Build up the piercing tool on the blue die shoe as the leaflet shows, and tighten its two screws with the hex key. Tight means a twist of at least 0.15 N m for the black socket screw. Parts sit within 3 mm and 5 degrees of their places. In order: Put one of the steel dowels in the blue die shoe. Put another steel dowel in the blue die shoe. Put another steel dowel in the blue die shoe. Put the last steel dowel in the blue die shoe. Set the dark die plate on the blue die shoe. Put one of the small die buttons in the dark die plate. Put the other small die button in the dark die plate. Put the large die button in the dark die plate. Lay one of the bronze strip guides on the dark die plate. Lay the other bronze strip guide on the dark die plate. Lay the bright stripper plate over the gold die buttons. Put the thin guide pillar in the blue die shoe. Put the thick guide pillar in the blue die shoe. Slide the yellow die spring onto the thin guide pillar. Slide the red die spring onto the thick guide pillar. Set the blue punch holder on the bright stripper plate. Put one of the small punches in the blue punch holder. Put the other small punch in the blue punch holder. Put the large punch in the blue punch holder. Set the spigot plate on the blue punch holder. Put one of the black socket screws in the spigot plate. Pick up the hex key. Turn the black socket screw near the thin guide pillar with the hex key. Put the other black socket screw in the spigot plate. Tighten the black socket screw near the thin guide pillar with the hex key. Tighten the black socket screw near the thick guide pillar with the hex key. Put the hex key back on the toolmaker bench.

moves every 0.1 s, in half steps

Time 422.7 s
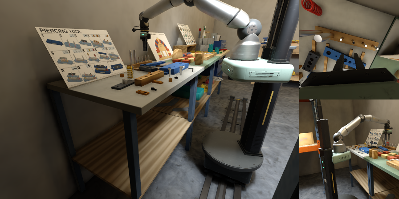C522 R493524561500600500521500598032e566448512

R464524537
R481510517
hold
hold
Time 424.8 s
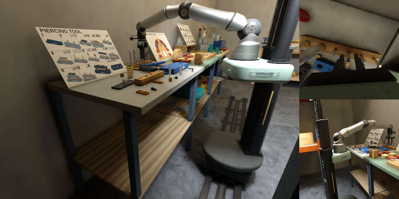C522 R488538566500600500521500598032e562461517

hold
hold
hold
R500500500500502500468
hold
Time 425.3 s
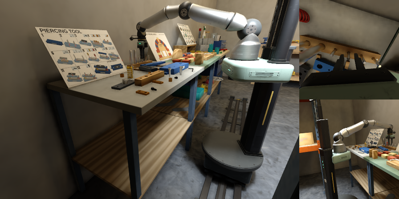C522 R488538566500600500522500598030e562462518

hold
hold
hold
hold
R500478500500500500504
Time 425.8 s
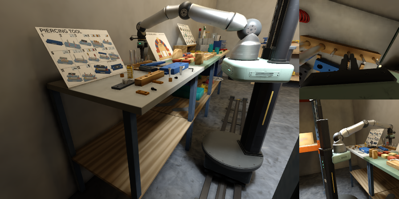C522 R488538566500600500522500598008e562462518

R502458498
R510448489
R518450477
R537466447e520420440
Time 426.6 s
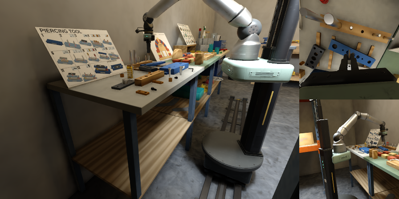C522 R502526547499600500522500598009e573432498

R566494406
R566494406
R566494406
R566494407
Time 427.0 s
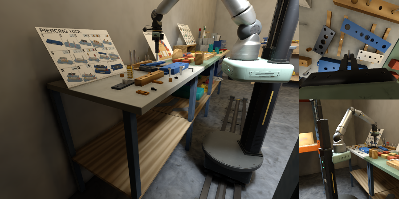C522 R518525523500600500522500598009e586419486

R566494406
R566500407
R561506413
R545518436
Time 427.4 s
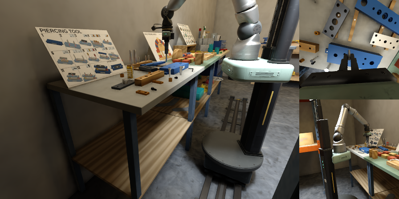C522 R533525503500600500522500598009e600410478

R526524464
R511516484
hold
hold
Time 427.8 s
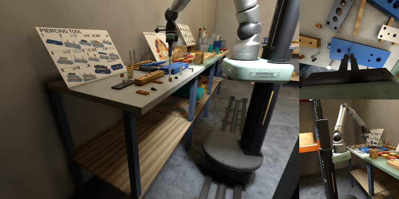C522 R537528498500600500522500598009e601409476

hold
hold
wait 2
R500510500
R500518500
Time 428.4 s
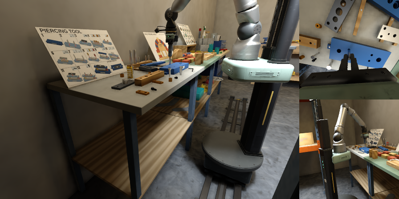C522 R537529498500600500522500598009e600410476

R500518500
R500514500
R500508500
hold
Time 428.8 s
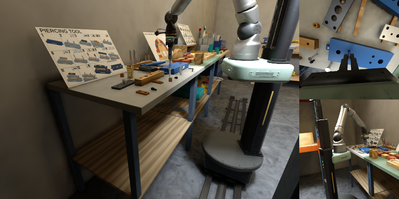C522 R537532498500600500522500598009e598411476

hold
R500516500
R500530500
R498530500
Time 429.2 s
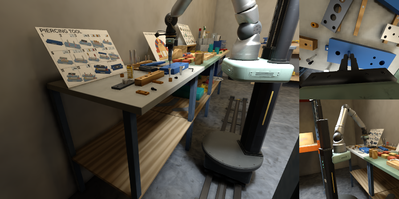C522 R537536498500600500522500598009e596412476

R500520500
R500510500
hold
hold
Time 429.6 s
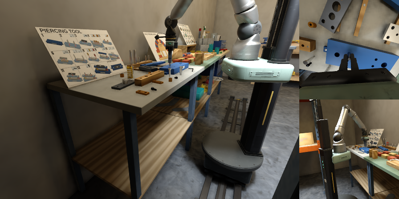C522 R536538498500600500522500598009e594413476

R500502500500500500523
hold
hold
hold
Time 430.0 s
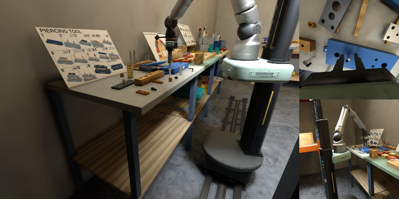C522 R536538498500600500522500598032e594413476

R500490500
R500468500
R494452513e523486496
R479446539500502500500
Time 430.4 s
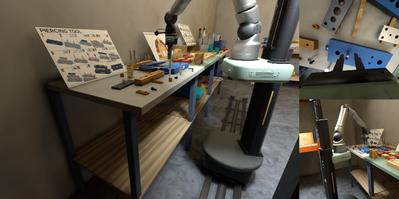C522 R535531500500600500522500597032e598411476

R465458565
R453474590500502500500
R447488599500502500500
R447494603502502500500
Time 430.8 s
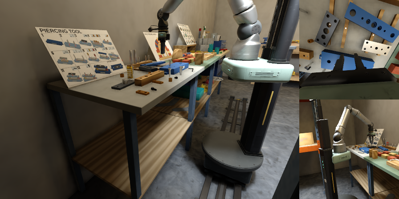C522 R525525520500600500524500597032e592415483

R446494605502502500500
R445494602500504500500
R445496602
R447494603500502502500
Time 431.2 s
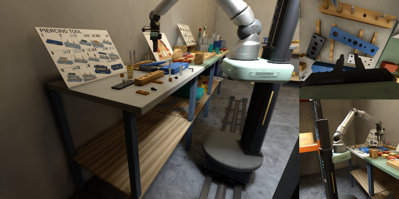C522 R513524543501600500526500597032e580425494

R447494603
R447494603502502500500
R445498602502504500500
R445502602
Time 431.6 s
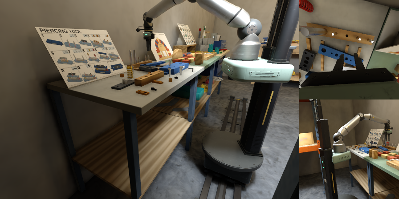C522 R502523563501600500528500596032e570440509

R455512586500502502500
R471524556
R483522528
hold
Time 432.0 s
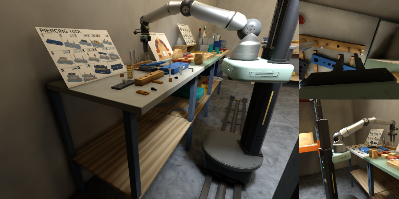C522 R495527576500600500528500596032e566457522

R500502502
hold
hold
hold
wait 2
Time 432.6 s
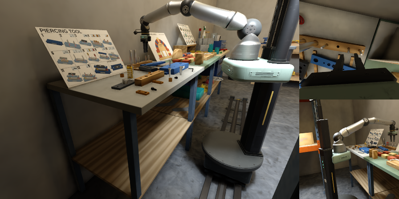C522 R495527577500600500528500596032e566457522

R498516500
R498532500
R498542500
R498542500
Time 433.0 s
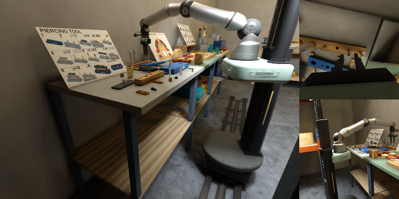C522 R495532577500600500529500596032e565459522

R498534500
R500522500
R500510500
hold
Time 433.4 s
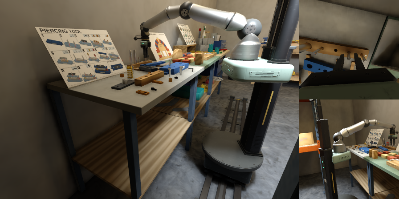C522 R494538577500600500528500596032e565461522

R500500500
hold
R500500500500500500468
hold
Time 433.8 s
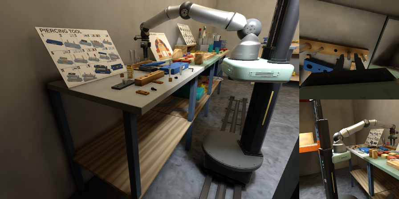C522 R494538577500600500528500596032e565461522

hold
hold
hold
hold
R500476500500500500504
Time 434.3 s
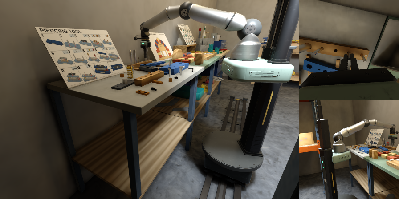C522 R494538576500600500528500596009e565461522

R502454498
R508442487e508464479
R517442470
R532444442
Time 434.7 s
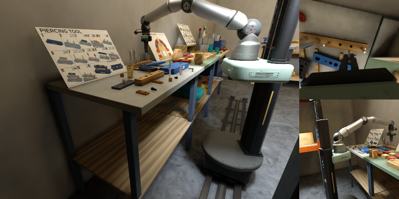C522 R496527573500600500528500596009e566453518

R550452417
R557456402
R559458402
R558458404
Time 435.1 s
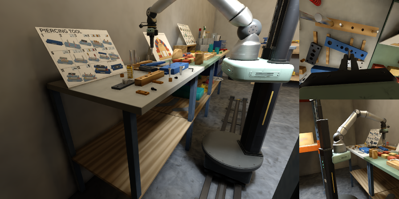C522 R510516551499600500528500596009e577430501

R557458402
R557458402
R557458402
R559462400
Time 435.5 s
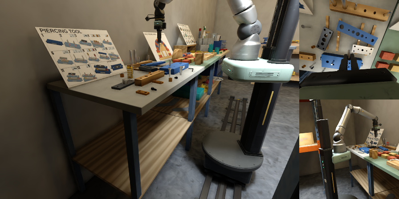C522 R522507529499600500528500596009e593414488

R559470400
R557482400
R557498398
R556524404
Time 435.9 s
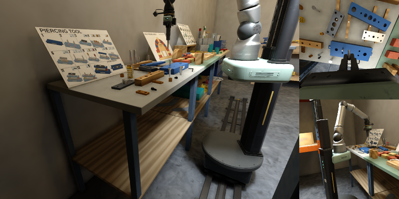C522 R534504509499600500528500596009e610405481

R550552415
R535580437
R523596459e465514476
R512584478
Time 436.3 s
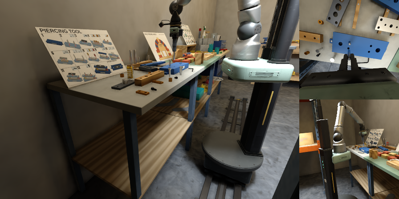C522 R543523494500600500528500596009e611405477

R505558493
R502530500
hold
hold
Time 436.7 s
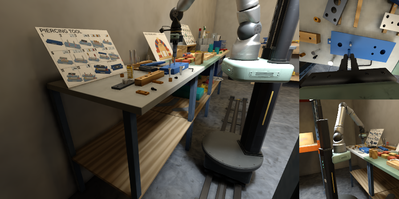C522 R543529494500600500529500596009e606407476

hold
hold
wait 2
R500510500
R500518500
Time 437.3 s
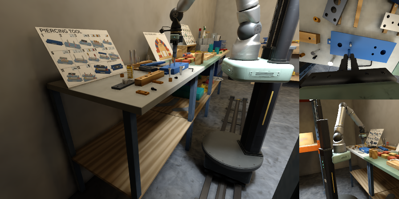C522 R543530494500600500528500596009e605407476

R500518500
R500512500
R500506500
hold
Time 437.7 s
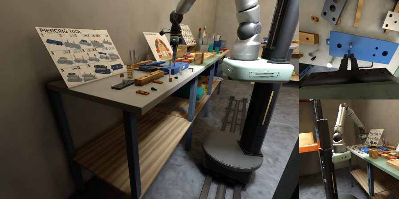C522 R543532494500600500528500596009e603408475

hold
hold
R500516500
R500530500
R500530500
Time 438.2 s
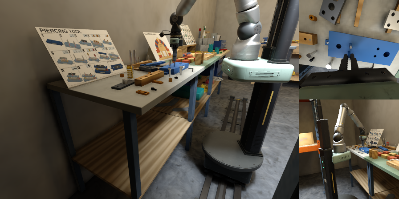C522 R543536494500600500528500596009e601409475

R500520500
R500510500
hold
hold
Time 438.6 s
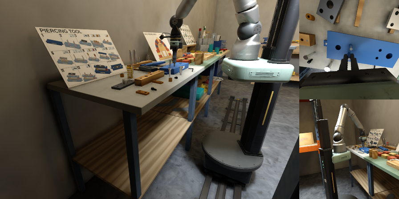C522 R543538494500600500528500596009e599410475

R500504500500500500523
hold
hold
hold
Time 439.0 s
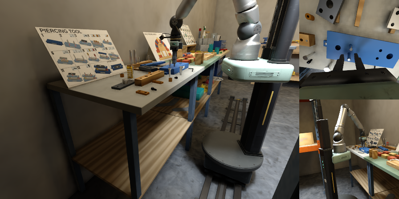C522 R543539494500600500528500596032e599411475

R500486500
R500466500
R496448512500498500500
R487434528500492500500
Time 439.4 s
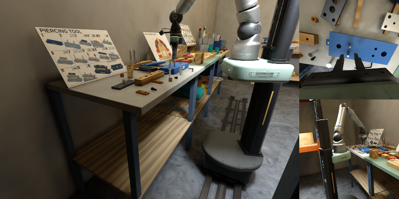C522 R543532494500600500528500596032e603408476

R475440555500482500500
R462464585500474500500
R453486602500470498500
R452498608500468498500
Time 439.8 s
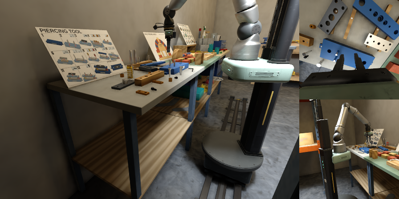C522 R534523514500600500507500600032e601409483

R452504608502468500500
R452508608502468502500
R452508606500468502500
R454506608500468500500e450546555
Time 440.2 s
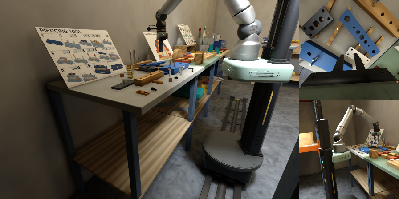C522 R523524538500600500482500598032e589417495

R452506608502468500500
R452506606502470500500
R452506608500470500500
R452508608500468502500
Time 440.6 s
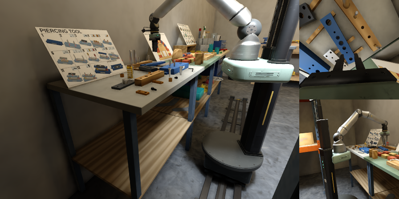C522 R514525559501600500462500592032e579430509

R452508606500468502500
R453506604502468500500
R458506592502472500500
R469504568500480502500
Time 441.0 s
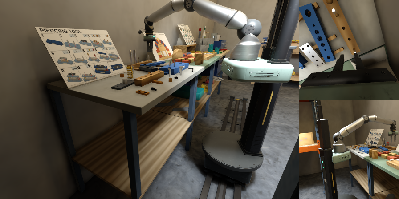C522 R504527582501600500441501581032e572450527

R481502539500488502500
R491502517
hold
hold
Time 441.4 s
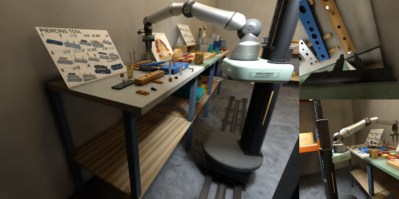C522 R501527587500600500436501577032e571457531

hold
hold
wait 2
R500514500
R500530500
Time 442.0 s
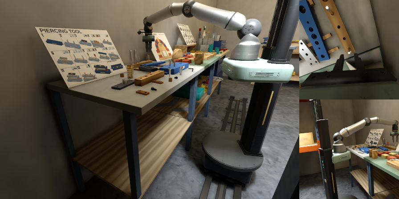C522 R501528587500600500437500577032e571458531

R498542500
R498544500
R500534500
R500522500
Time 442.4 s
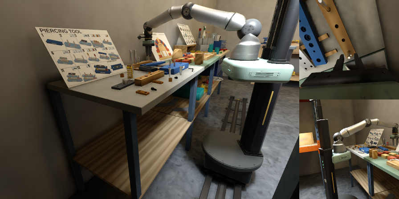C522 R501536587500600500437500577032e570460532

R500510500
hold
hold
R500500500502500500468
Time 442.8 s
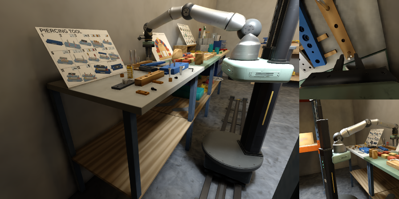C522 R501538587500600500437500577032e570461532

hold
R500498500500500500500
hold
R500500500
